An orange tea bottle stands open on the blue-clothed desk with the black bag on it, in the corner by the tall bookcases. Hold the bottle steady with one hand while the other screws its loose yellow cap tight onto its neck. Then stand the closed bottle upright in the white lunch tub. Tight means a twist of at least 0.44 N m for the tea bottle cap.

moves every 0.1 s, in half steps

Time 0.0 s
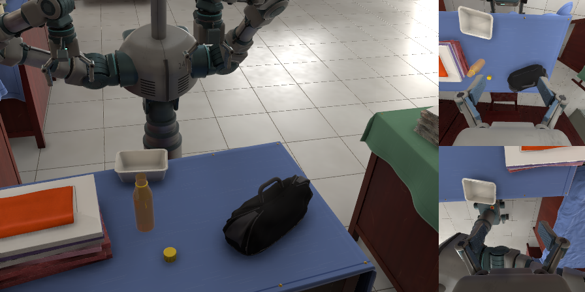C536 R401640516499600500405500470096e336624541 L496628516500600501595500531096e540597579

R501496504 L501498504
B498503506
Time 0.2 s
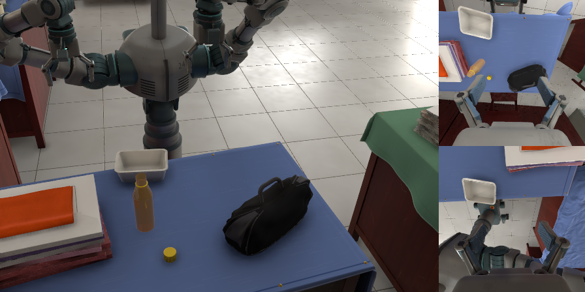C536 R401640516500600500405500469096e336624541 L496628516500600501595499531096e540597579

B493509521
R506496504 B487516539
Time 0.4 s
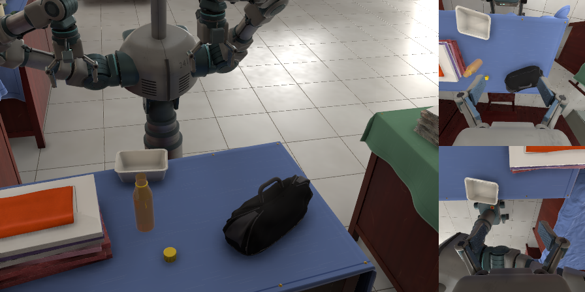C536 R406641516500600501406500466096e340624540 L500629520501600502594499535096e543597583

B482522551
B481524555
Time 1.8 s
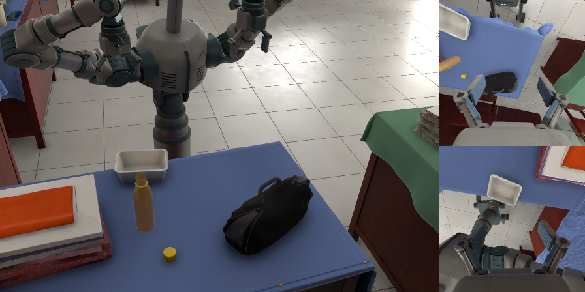C536 R432640523499600500413499450096e364624534 L525628543500600501587500550096e555597614

R503510494500508500474 L491506495501494508500 B500500500
R508526483500518500500e506520481 L482518486502486518500
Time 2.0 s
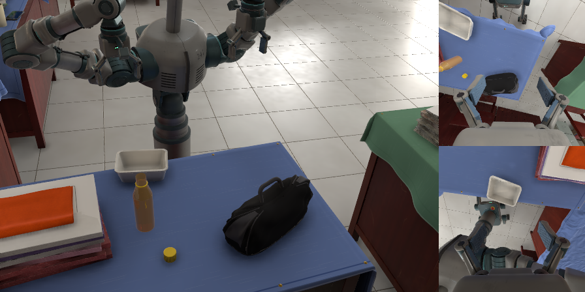C536 R433642522499600500411500454094e364624533 L523630542496600501585503553096e555598613

R519548468500532500500 L471536473503474530500
R529564453500542498500 L460550460504464542500
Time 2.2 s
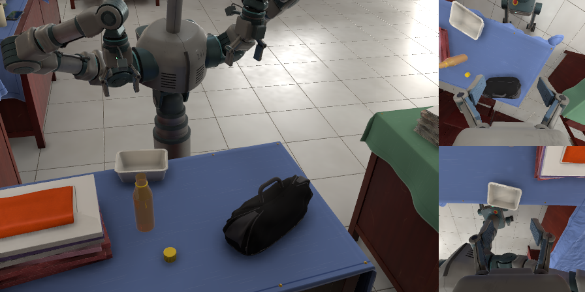C536 R435649517499600501406500467070e364627531 L519635539483599502577512562096e557600611

R536566438500542498500 L451558451505458552500e533542468
R538558426498538500500 L444562448506454558500e539548472
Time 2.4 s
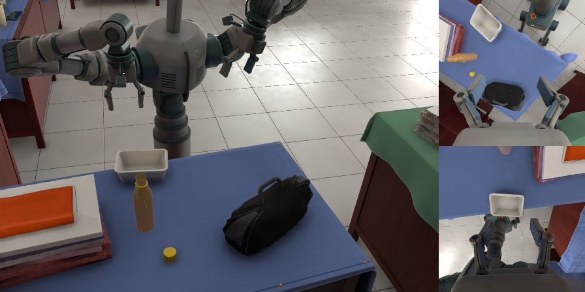C536 R439656509500600501402500482070e366629528 L513641533464593500562524574096e560604608

R545546415498534500500 L442564448506450560500e546556475
R549538410498528498500 L444562446506450560500e548564477
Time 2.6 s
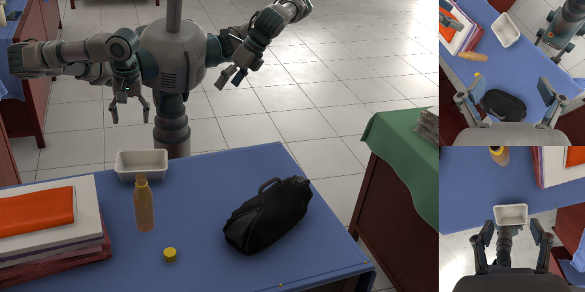C536 R444661500500600501400500494070e370628525 L507649526445583494541533585096e565610605

R551536408498524498500 L446562445506452560500e546566479
R549534408498524500500 L446562445504452558500e542568479
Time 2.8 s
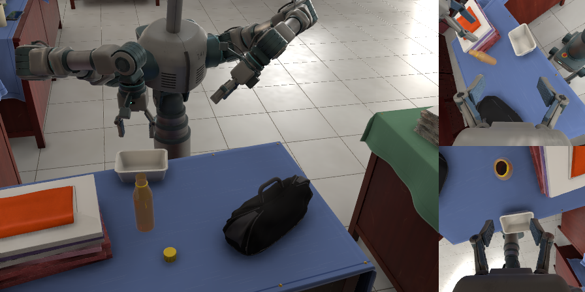C536 R448664492500600501400500500070e377628522 L502654522434574488523536590096e570616603

R549532408496524500500 L448564447504452556500e538574476
R548534406496524498500 L450566447504454554500e531582469
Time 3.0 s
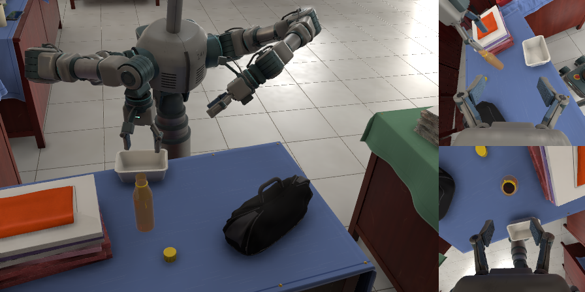C536 R455669479499600501401499512070e384628518 L495663514421556473493536593096e574624601

R550534406498524498500 L450568447503458552500e522590461
R549536408498524498500 L452570449505460548500e518602458
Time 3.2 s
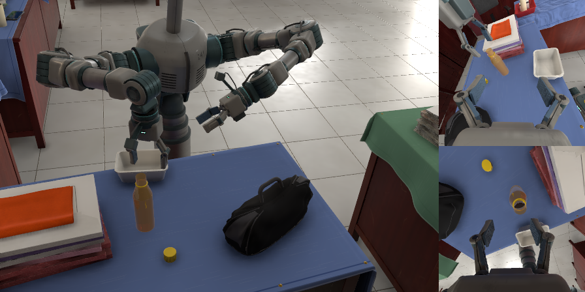C536 R460674469500600502402499521070e393629515 L490671508418542462473530591096e576632598

R545540415496524498500 L455572450505460548500e512618457
R540546425496522498500 L455568452503460546500e504640457
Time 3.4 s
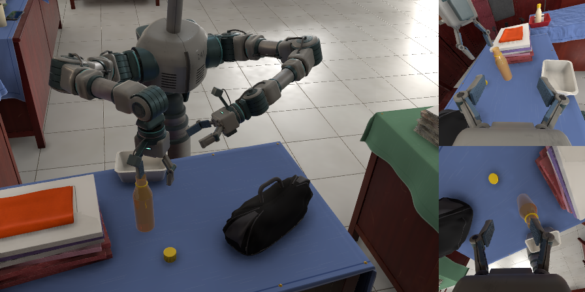C536 R465679459500600502405499530070e402631512 L485680502418529450455522587096e577644593

R534560438496522500500 L453572451503460546500
R529570449496522500500 L454568448503462544500
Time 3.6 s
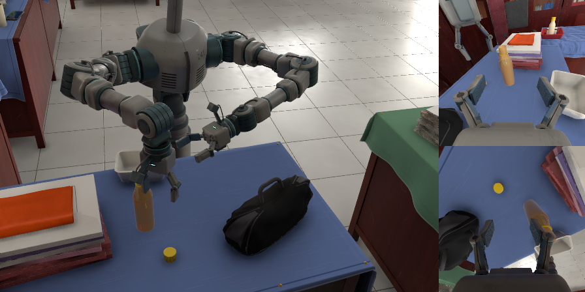C536 R467684454500600501407499536070e410635510 L481685498421519442444515581096e577660589

R524580459498522498500 L455566452504470534500
R520578464498522498500 L455556454501478524500
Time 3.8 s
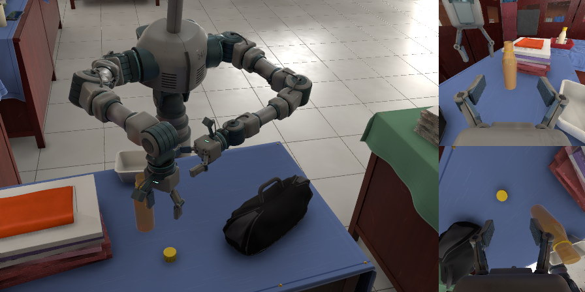C536 R470693449500600501410499543070e415640508 L476693492426510433433505575096e572677585

R519576466498520500500 L457546458499486514500
R519570470498518500500 L462536464
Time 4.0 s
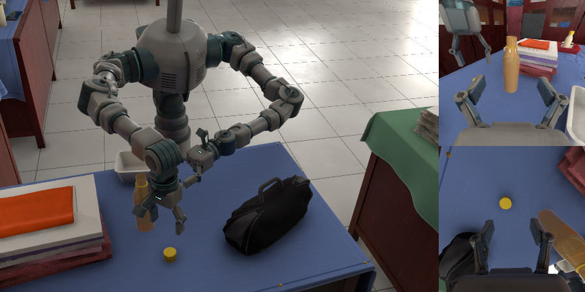C536 R472704444499600502414499552070e421646507 L470700486430506429429500571096e566687582

R514550478496514498500 L473524473498498502500
R509530489496510498500 L482514486
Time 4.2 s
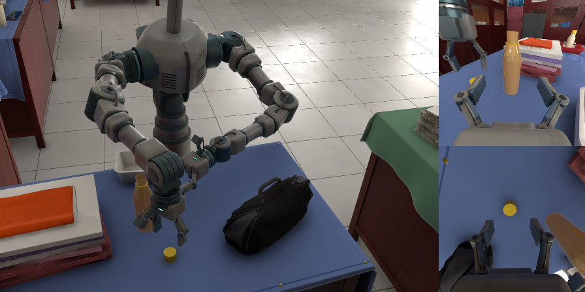C536 R474710441500600501417500556070e425650506 L467703483430506429429500570096e561691580

R504510498 L492502497
hold
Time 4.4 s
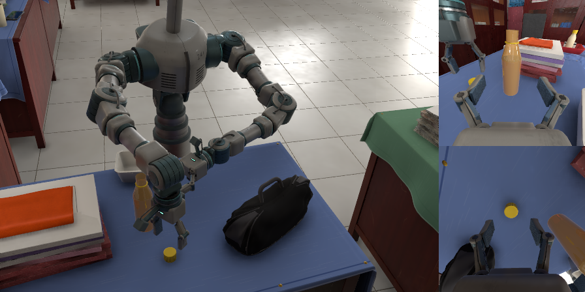C536 R474711441500600500418500557070e426651506 L467703483430505429429500570096e560692580

L500496502
hold
hold
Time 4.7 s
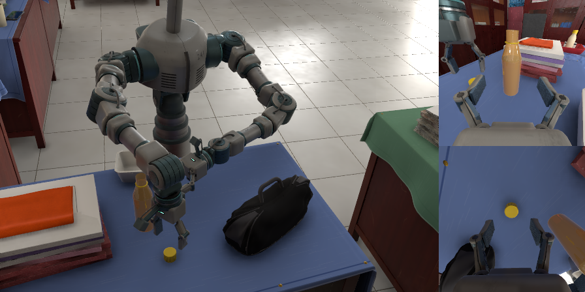C536 R474711441500600500418500557070e426651506 L466703482430505429429500570096e559692580

hold
R501494506 L500494504
R499492508 L501492506
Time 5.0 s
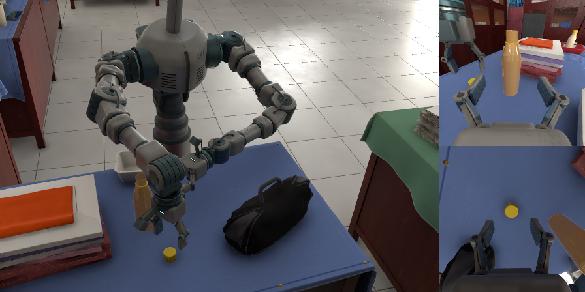C536 R474711441500600500418500557070e426651506 L466703483430505429429500570096e560692580

R499492508
hold
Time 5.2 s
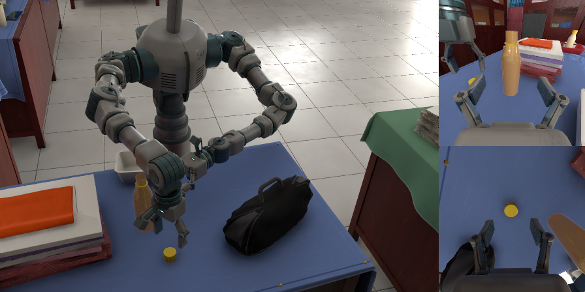C536 R474710441500600500418500557070e426651506 L466702483430505429429500570096e560692580

hold
R498506504 L493498495
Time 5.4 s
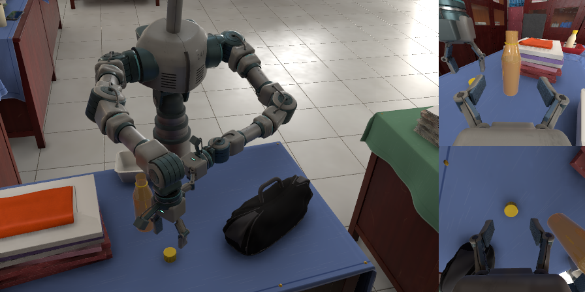C536 R474710441500600500418500557070e426651506 L466702483430505429429500570096e560692580

R498518502 L484498486
R496534500 L471500475
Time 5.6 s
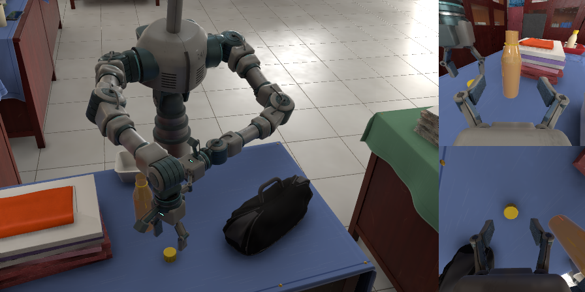C536 R474713441500600500418500557070e426652506 L464703480430505429429500570096e558692579

R496544498 L462502464
R496544500 L455504456
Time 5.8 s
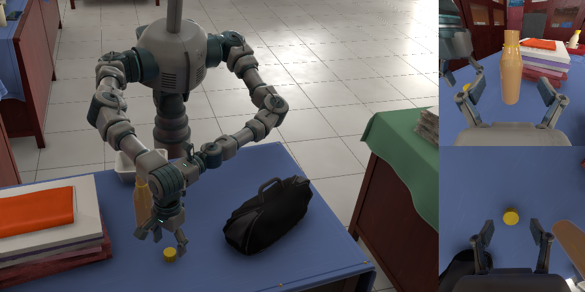C536 R474718440500600500418500557070e426655506 L461703477430505429429500570096e552693576

R498536502 L453504455
R500522504 L458500462
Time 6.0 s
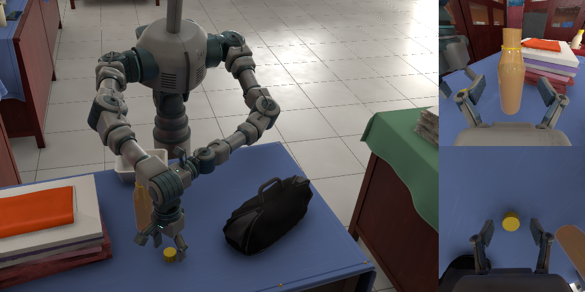C536 R473723440500600500418500557070e426657506 L454704470430505429429500571096e544693572

R501510506 L467498471
L482498484
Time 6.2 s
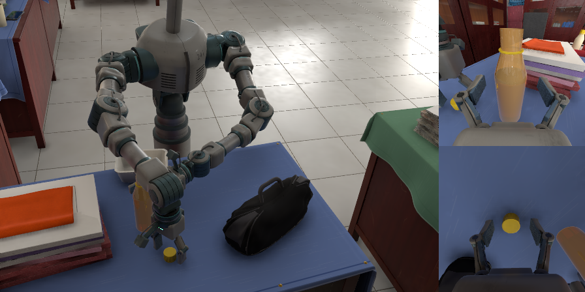C536 R474724440500600500418500557070e427658505 L451704467430505429429500571096e538693570

L491496493
hold
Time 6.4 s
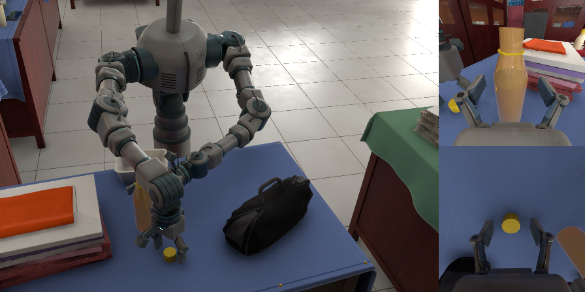C536 R474724440500600500418500557070e427658505 L450704466430505429429500570096e536694570

hold
R501496506500500500460 L500496502500500500460
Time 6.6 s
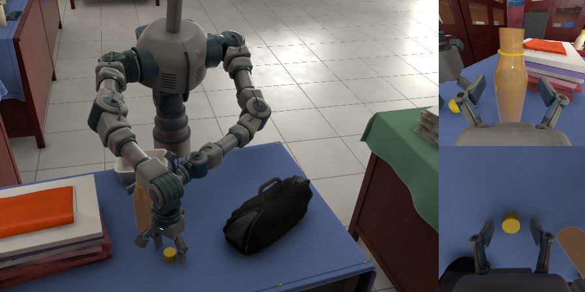C536 R474724440500600500418500557070e427658505 L450704466430505429429500570096e536693570

R501496506500500500460 L500496502500500500460
R499496506500500500460 L500496504500500500460
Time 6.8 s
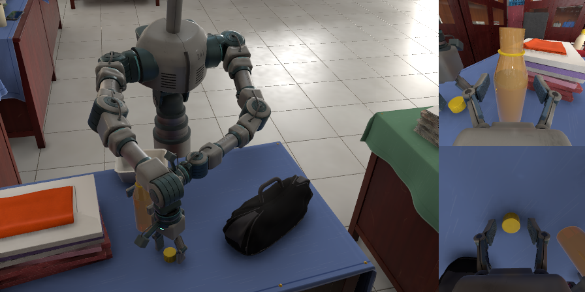C536 R474724440500600500418500557061e427658505 L450704466430505429429500570083e536693569

R498496504500500500460 L502496504500500500460
R498496504500500500460 L502496504500500500460
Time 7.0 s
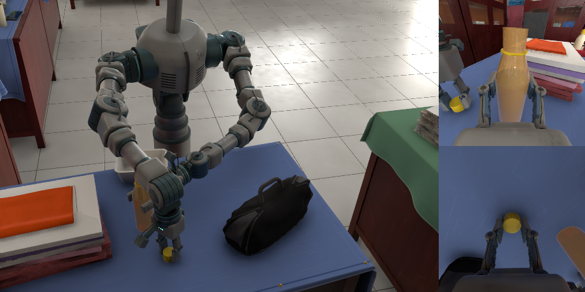C536 R474724440500600500418500557032e427658506 L450704466430505429429500570052e536693569

R501496506500500500490 L500496504500500500490
R501496506500500500490 L500496504500500500490
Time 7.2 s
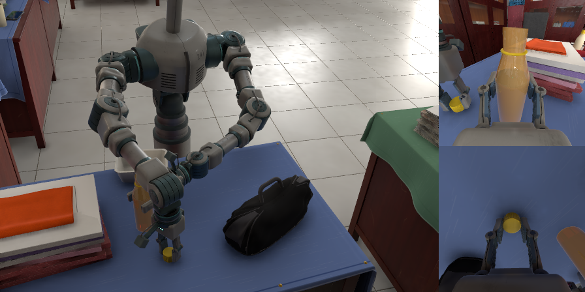C536 R474724440500600500418500557032e427658506 L450704466430505429429500570052e536693569

R499498506500500500490 L500498504500500500490
hold
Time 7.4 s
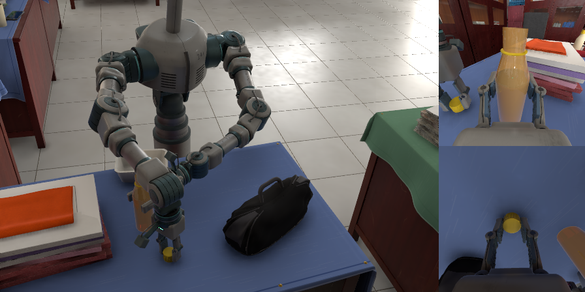C536 R474724440500600500418500557032e427658506 L450704466430505429429500570052e536693570

hold
hold
